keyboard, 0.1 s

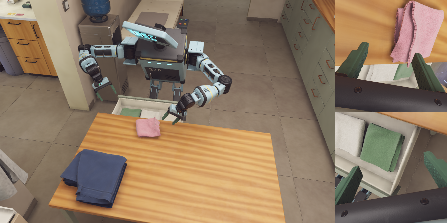R -423 1124 1334, 38 90 -19, -88 29 -37, 98. L 4 1148 1107, -55 84 0, -84 -55 0, 70. Base. Camera 2033, 0 69 72, 100 0 0

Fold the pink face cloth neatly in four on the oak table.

L> s1
